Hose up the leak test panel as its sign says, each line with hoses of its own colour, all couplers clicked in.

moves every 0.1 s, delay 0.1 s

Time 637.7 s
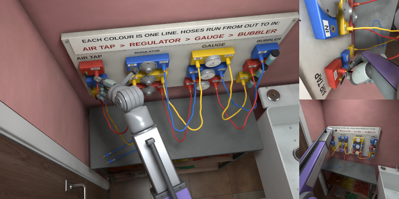C567 R454710358421513560518598502000t516545621i517562622m506536576r492529564l483531557e497684302

R502501500t498482500i496506500m500500510r500501508l500500508
R502501499t499482501i498508501m500500509l500500506
R502501499t499490501i498506501r500501503
R504500496t500497500i499502500r500501503l500501502
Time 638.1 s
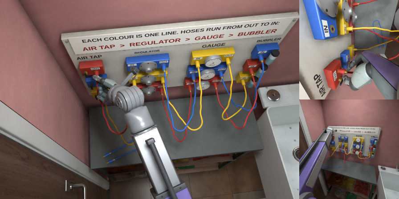C567 R455711358421513560518598502007t515529622i516567623m506536585r492530574l482531566e497685303

R506499492l500501502
R510498486i500499500r500501502l500501502
R512496482l500500503
R513489477l500500503
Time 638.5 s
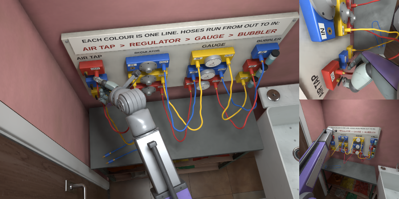C567 R456711355421513560518598502011t515526622i515569623m506536587r492531577l482532568e499685300

R512483477l500500502
R509486484
R504493494
hold
